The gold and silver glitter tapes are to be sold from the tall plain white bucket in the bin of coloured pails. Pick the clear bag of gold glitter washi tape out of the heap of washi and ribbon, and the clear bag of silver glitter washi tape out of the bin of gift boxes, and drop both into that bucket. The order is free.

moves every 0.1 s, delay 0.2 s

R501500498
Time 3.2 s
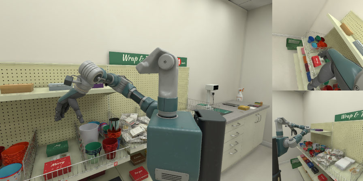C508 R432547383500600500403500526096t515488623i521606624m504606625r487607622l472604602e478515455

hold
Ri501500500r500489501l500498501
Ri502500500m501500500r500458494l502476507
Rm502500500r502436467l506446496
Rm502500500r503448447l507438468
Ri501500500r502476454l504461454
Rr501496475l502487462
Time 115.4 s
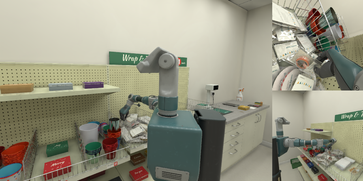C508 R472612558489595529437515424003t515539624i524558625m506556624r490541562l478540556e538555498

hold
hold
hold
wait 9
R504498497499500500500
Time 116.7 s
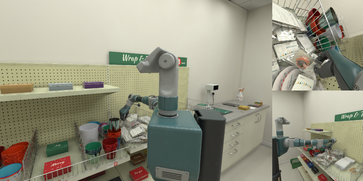C508 R472612558489595529437515424003t515539624i524558625m506556624r490541562l478540556e538555498

R506496497498500500500i499498500m500499500
R507496497497500500500r500500499
R507497496497500500500
R507498495497500500500l501500499
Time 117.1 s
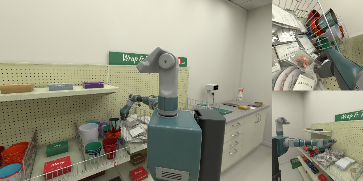C508 R474611557489596527437514424003t515539624i524558625m507556624r490541562l478540556e538555498

R507499495497500500500
R507499495497500500500
R507499496497500500500
hold
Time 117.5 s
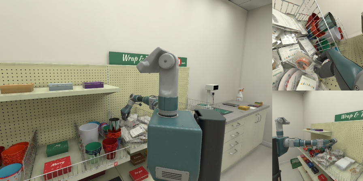C508 R476611556489597523437510423002t515539624i523557625m506555624r490541561l479540555e539555498

hold
R501499497t500502500
hold
hold
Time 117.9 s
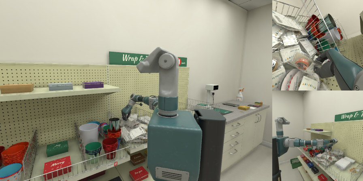C508 R477611556489597520437509423002t515539624i523557625m507555625r490541561l479540555e539556498

Rt500502499m500499500
Ri500498500
hold
R501499497
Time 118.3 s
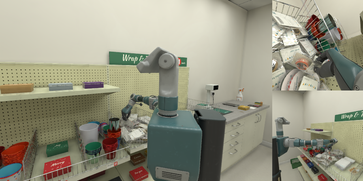C508 R477611556489597520437509423001t515540624i523557625m507556625r490541561l479540555e539556498

hold
hold
Rm500499500
hold
hold
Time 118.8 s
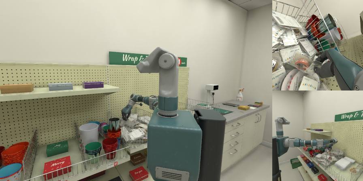C508 R477611556489597520437509423001t515539624i523556625m507555625r490541561l479540555e539556498

hold
hold
hold
hold
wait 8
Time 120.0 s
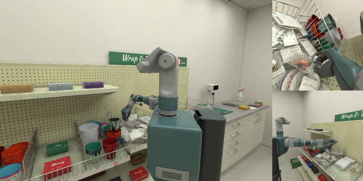C508 R477611556489597520437509423001t515540623i523556625m507555625r490541561l479540555e539556498

hold
hold
hold
hold
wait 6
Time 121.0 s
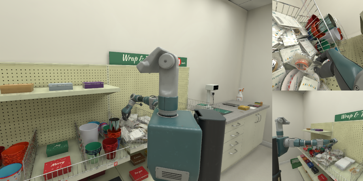C508 R477611556489597520437509423001t515540623i523556625m507555625r490541561l479540555e539556498

hold
hold
hold
hold
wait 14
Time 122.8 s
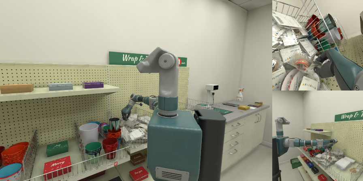C508 R477611556489597520437509423001t515540623i523556625m507554625r490541561l479540555e539556498

hold
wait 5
Rt501502500
hold
hold
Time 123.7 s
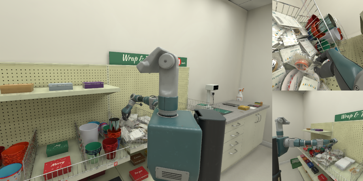C508 R477611556489597520437509423001t515540623i523556625m507555625r490541561l479540555e539556498

Rm500499499
Rt500501500m500499500
Rr500500501l500500501
Rt500499500i500499500
Rr500500502l500500502
hold
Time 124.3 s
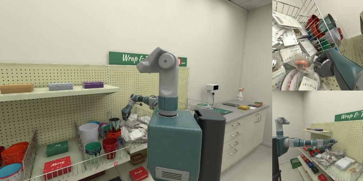C508 R477611556489597520437509423000t515540624i523556625m507555625r490541561l479540555e539556498

Rr500500502l500499502
hold
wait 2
Rr500500501
hold
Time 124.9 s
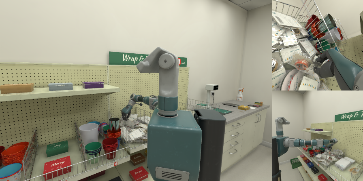C508 R477611556489597520437509423001t515539624i523556626m507554625r490541564l478539558e539556498

hold
hold
hold
Rl501500501
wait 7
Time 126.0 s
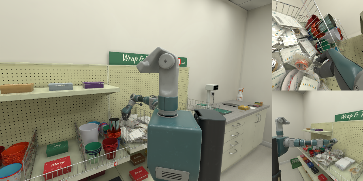C508 R477611556489597520437509423001t515539624i523556626m507554625r490541565l479539559e539556498

hold
hold
hold
hold
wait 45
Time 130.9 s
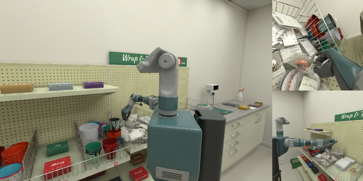C508 R477611556489597520437509423001t515539624i523556626m507554625r490541565l479539559e539556498

hold
hold
hold
hold
hold
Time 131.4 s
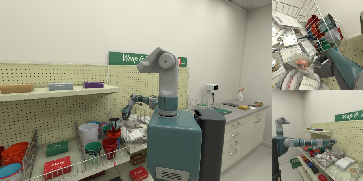C508 R477611556489597520437509423001t515539624i523556626m507554625r490541565l479539559e539556498

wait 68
R500500498499501499500
R499501499499501498500
R498502499499499498500
R498501498499498498500
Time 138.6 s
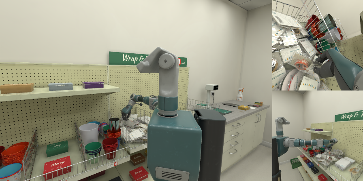C508 R477611556489597520436509423001t515539624i523556626m507554625r490541565l479539559e538556498

R499500497498496499500
R500499495498495501500
R500498493499494501500
R501498493499495501500
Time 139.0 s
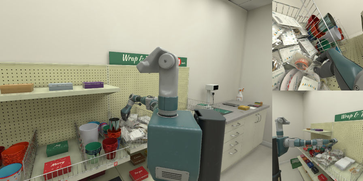C508 R476612556491598518438509422001t515539624i523556626m507554625r490541565l479539559e531556498

R501498494499496501500
hold
hold
hold
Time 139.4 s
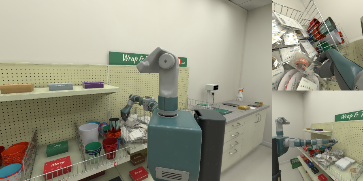C508 R476612555488598515444506417001t515539624i523556626m507554625r490541565l479539559e526557497

hold
hold
hold
hold
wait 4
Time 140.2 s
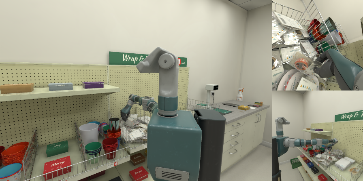C508 R476612555488598514444506417001t515539624i523556626m507554625r490541565l479539559e526557497

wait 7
R502499495505500498500
R502500495509499496500i500501500m500501500
R503499494511498497500t500497500i500503500m500504500r500499501
R502499495510498499500i500502500l500500501
R503500496511498500500t500491501i500507500m500509500
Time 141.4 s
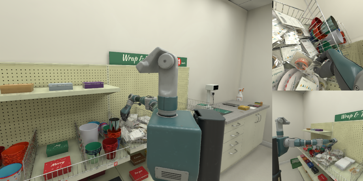C508 R476612555491597521445512417001t515539624i524556626m507554625r490541565l479539559e533556498

R504500497511498500500t500497500i500502500m500503500
R504500497511497500500t500493500i500507500m500507500
R504500497509498501500t500495500i500505500m500505500
R503500497506499501500
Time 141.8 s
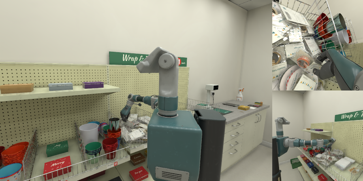C508 R477612555491593535448526419014t515532624i524561626m507562625r490540566l479539560e544555498

hold
hold
Rt500499500
hold
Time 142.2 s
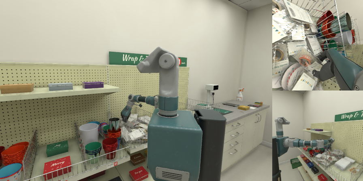C508 R478612555490590543449533420023t515528624i524566626m507567625r490540566l479539560e550555498

hold
hold
hold
hold
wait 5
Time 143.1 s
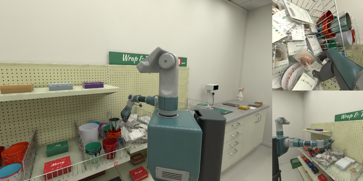C508 R478612555490590543449532420024t515527624i524566626m507567625r490540566l479539560e550555498

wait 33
R504501496505500499500t500499500i500501500m500501500
R507503493509501499500t500498500i500502500m500502500
R511504492509500501500
R513505492505499503500
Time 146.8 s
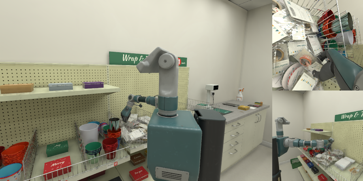C508 R478613554491588547450536422025t515527624i524567626m507567625r490540566l479539560e551555497

R513506492503498504500
R512505492502498504500t500501500i500499500
R510504493502498503500t500504499i500497499m500498499r500500499l500500499
R507503495501499503500t500503500i500497500m500498500r499500500l500501500
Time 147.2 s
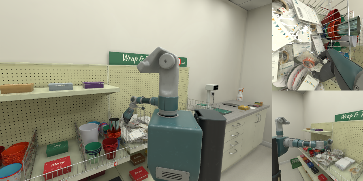C508 R483615552486584553449540424028t515525624i524568626m507569625r490540566l479539560e561555496

R503502496i500499500m500499500l500501500
R501500497t500502500i500499500m500499500r500501499l500500499
Rt500501500i500498500m500498500r500500501l500499500
Rt500502500m500499500r501500500
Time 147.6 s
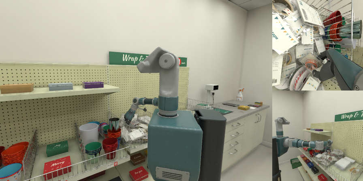C508 R485616551483583554449539424023t515528624i524566625m507567625r490540566l479540559e566555494

Rt500502500m500499500r500500499l500500499
R500499498t500503500i500497500m500496500r500500501l501500500
Ri500498500m500498500r499500500
Rt500501500i500498500r500500501
